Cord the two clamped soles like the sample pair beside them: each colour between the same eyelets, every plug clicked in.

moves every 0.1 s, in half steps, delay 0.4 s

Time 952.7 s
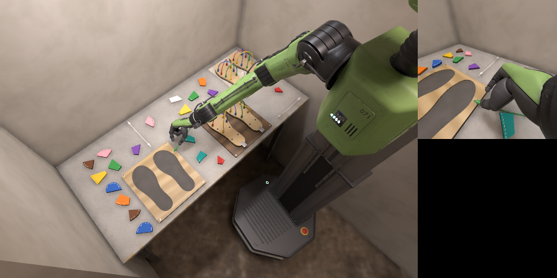C560 R470763395475584453413502550011t515528625i515565626m507544574r490540566e563683426

R508510506486498507500
R506510505486498507500
R506510505489498506500
R505510504491500505500
R502510501492500503500
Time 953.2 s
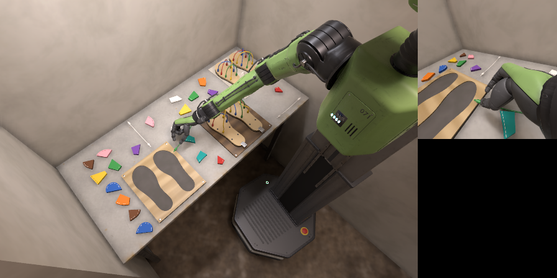C560 R472764397471575441412503547009t515530625i515564626m507544574r490540566e564683426

R502510501494500504500
R504510500495500502500
R503506499497500501500
R500504500497500501500
R500502500
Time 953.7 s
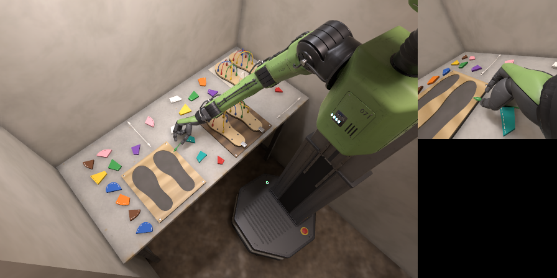C560 R473766398468568434412503547009t515530625i515564626m507544574r490540566e563685423

R501502498
hold
hold
hold
hold
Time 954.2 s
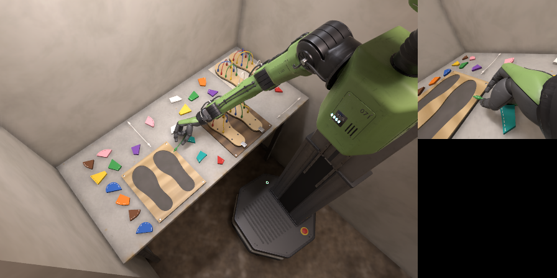C560 R473768398467566432412503547009t515530625i515564626m507544574r490540566e563686422

hold
R499500502
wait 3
R495502496505502498500t500502500i500499500
R490506493510504493500
R486512487515506491500
R487514485516506490500
R489514486512504492500
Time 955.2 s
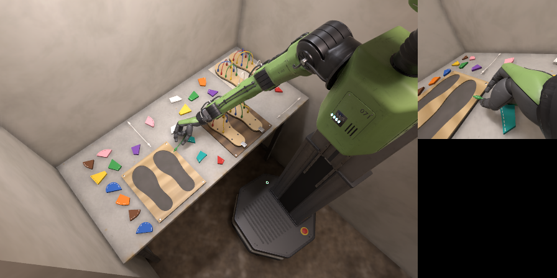C560 R473768398467566433412503547009t515530625i515564626m507544574r490540566e563686422

R492514488
R495512491
R496508494
hold
R501502498
